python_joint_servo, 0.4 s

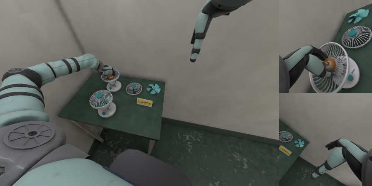R joints 142 50 -89 106 -108 97 -124, 404 -2 467, 0 0 -100, 100 0 0, 81, tips 13 -10 103, 18 89 104, 3 90 105. L joints 52 80 -60 77 110 -45 -1, 553 464 113, -2 1 -100, -96 28 2, 42, tips 14 -12 105, 18 -66 105, 2 -66 105. Torso joints 271. Base. Camera 117 34 594, 58 26 -77, 37 -93 -3
right.servo_j([2.474, 0.868, -1.550, 1.857, -1.885, 1.697, -2.159])
right.gripper.move(0.081)
right.move_thumb(0.013, -0.010, 0.103)
right.move_index(0.018, 0.089, 0.104)
right.move_middle(0.003, 0.090, 0.105)
left.servo_j([0.905, 1.396, -1.040, 1.344, 1.922, -0.779, -0.016])
left.gripper.move(0.042)
left.move_thumb(0.014, -0.012, 0.105)
left.move_index(0.018, -0.066, 0.105)
left.move_middle(0.002, -0.066, 0.105)
torso.move(0.271)
base.move(0.000, 0.000, 0.000)

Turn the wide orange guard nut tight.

right.servo_j([2.474, 0.866, -1.551, 1.855, -1.886, 1.696, -2.159])
left.servo_j([1.012, 1.401, -1.182, 1.561, 1.232, -1.038, 1.436])
left.gripper.move(0.044)
left.move_thumb(0.013, -0.011, 0.105)
left.move_middle(0.003, -0.067, 0.105)
